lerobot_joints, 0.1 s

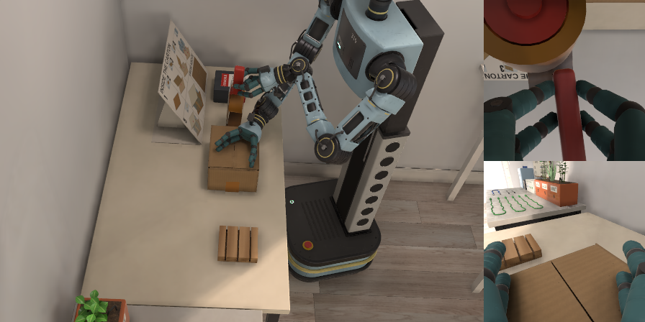R joints 9 12 -49 83 -29 0 134, 495 85 155, 69 70 -17, 72 -70 0, 112, tips 19 -66 131, 19 66 131, -19 65 132, -19 -68 131. L joints 34 11 -77 117 -23 -84 -25, 445 -87 305, 88 -25 -42, 27 96 0, 15, tips 19 17 131, 19 -15 130, -19 -12 128, -19 19 132. Torso joints 812. Base. Camera 850 1288 1609, -19 -61 -77, -97 24 6
{"right_j1.pos": 8.9, "right_j2.pos": 12.1, "right_j3.pos": -48.6, "right_j4.pos": 82.5, "right_j5.pos": -29.3, "right_j6.pos": 0.5, "right_j7.pos": 133.9, "right_grip.pos": 100, "right_thumb_x.pos": 18.8, "right_thumb_y.pos": -66.3, "right_thumb_z.pos": 131.2, "right_index_x.pos": 18.6, "right_index_y.pos": 66.2, "right_index_z.pos": 131.1, "right_middle_x.pos": -18.6, "right_middle_y.pos": 65.4, "right_middle_z.pos": 131.8, "right_ring_x.pos": -18.6, "right_ring_y.pos": -67.9, "right_ring_z.pos": 130.6, "left_j1.pos": 33.9, "left_j2.pos": 11.3, "left_j3.pos": -76.9, "left_j4.pos": 116.6, "left_j5.pos": -23.1, "left_j6.pos": -83.6, "left_j7.pos": -25.1, "left_grip.pos": 14, "left_thumb_x.pos": 18.8, "left_thumb_y.pos": 16.5, "left_thumb_z.pos": 131.1, "left_index_x.pos": 18.6, "left_index_y.pos": -14.8, "left_index_z.pos": 130.1, "left_middle_x.pos": -18.6, "left_middle_y.pos": -11.9, "left_middle_z.pos": 128.3, "left_ring_x.pos": -18.6, "left_ring_y.pos": 19.1, "left_ring_z.pos": 131.7, "t1.pos": 811.6, "forward.pos": 0.0, "left.pos": 0.0, "turn_left.pos": 0.0}

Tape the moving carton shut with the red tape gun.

{"right_j1.pos": 8.9, "right_j2.pos": 12.0, "right_j3.pos": -48.7, "right_j4.pos": 81.5, "right_j5.pos": -29.1, "right_j6.pos": 0.6, "right_j7.pos": 134.1, "right_grip.pos": 100, "right_thumb_x.pos": 18.7, "right_thumb_y.pos": -66.0, "right_thumb_z.pos": 131.2, "right_index_x.pos": 18.6, "right_index_y.pos": 65.8, "right_index_z.pos": 130.8, "right_middle_x.pos": -18.6, "right_middle_y.pos": 72.2, "right_middle_z.pos": 129.1, "right_ring_x.pos": -18.6, "right_ring_y.pos": -75.1, "right_ring_z.pos": 126.5, "left_j1.pos": 35.4, "left_j2.pos": 13.1, "left_j3.pos": -74.3, "left_j4.pos": 120.7, "left_j5.pos": -19.5, "left_j6.pos": -85.2, "left_j7.pos": -26.4, "left_grip.pos": 0, "left_thumb_x.pos": 17.7, "left_thumb_y.pos": -9.8, "left_thumb_z.pos": 118.0, "left_index_x.pos": 18.6, "left_index_y.pos": 24.3, "left_index_z.pos": 104.1, "left_middle_x.pos": -18.6, "left_middle_y.pos": 23.0, "left_middle_z.pos": 103.4, "left_ring_x.pos": -18.6, "left_ring_y.pos": -22.7, "left_ring_z.pos": 104.2, "t1.pos": 812.0, "forward.pos": 0.1, "left.pos": 0.1, "turn_left.pos": 0.0}
